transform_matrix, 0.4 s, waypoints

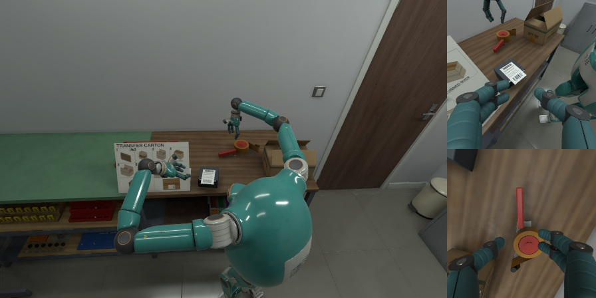R 573 -339 182, 0 1 -100, 96 -28 -1, 54, tips 0 -36 145, 12 35 146, -12 35 146. L 411 142 262, 0 -77 -64, -100 0 0, 40, tips 0 29 145, 12 -28 147, -12 -28 146. Base. Camera -319 537 1135, 56 -50 -66, -64 -77 4
right matrix: 0.277 0.961 -0.001 0.573 0.961 -0.277 0.015 -0.339 0.014 -0.005 -1.000 0.182; gripper: 0.054; thumb: 0.000 -0.036 0.145; index: 0.012 0.035 0.146; middle: -0.012 0.035 0.146
left matrix: 0.004 -1.000 -0.002 0.411 -0.640 -0.001 -0.768 0.142 0.768 0.005 -0.640 0.262; gripper: 0.040; thumb: 0.000 0.029 0.145; index: 0.012 -0.028 0.147; middle: -0.012 -0.028 0.146
base: 0.000 0.000 0.000

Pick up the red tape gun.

right matrix: 0.268 0.963 -0.001 0.573 0.963 -0.268 0.015 -0.336 0.014 -0.005 -1.000 0.154; gripper: 0.060; thumb: 0.000 -0.039 0.145; index: 0.012 0.038 0.146; middle: -0.012 0.038 0.146
left matrix: 0.004 -1.000 -0.002 0.410 -0.640 -0.001 -0.768 0.141 0.768 0.004 -0.640 0.262; middle: -0.012 -0.027 0.146
